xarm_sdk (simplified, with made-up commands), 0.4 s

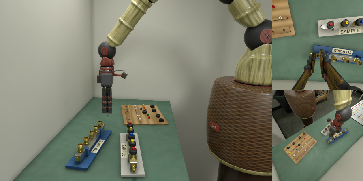R 613 -276 978, -1 0 -100, 25 97 0, 13. Base. Camera 771 769 1333, -27 -93 -24, -96 27 3
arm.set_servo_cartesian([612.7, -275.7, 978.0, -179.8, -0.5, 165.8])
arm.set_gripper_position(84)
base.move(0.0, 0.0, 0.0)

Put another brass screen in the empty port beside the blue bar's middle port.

arm.set_servo_cartesian([668.0, -217.6, 971.6, -180.1, -0.2, 165.8])
arm.set_gripper_position(67)
base.move(0.0, -0.2, 0.0)
